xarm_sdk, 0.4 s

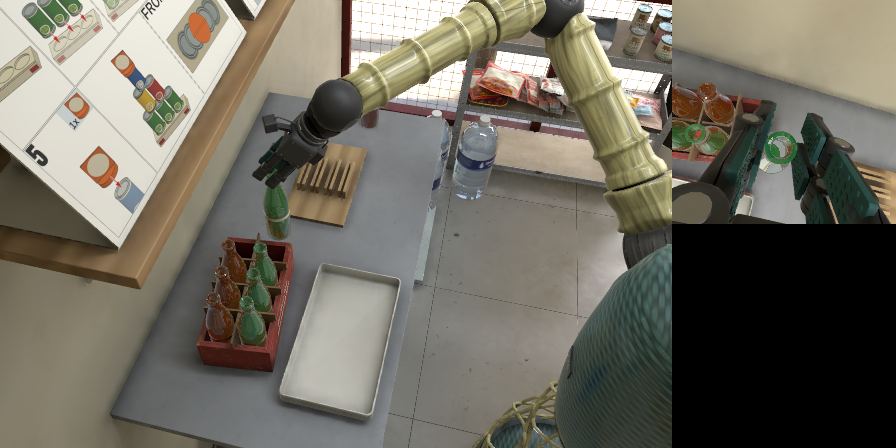R 842 -126 315, 58 4 -81, 6 -100 -1, 27. Camera 468 631 1167, 19 -60 -77, -95 -30 0
arm.set_servo_cartesian([842.0, -126.0, 314.6, -179.6, -35.5, 3.4])
arm.set_gripper_position(203)

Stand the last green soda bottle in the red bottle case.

arm.set_servo_cartesian([847.5, -80.5, 321.4, -179.5, -35.6, 5.5])
arm.set_gripper_position(3)
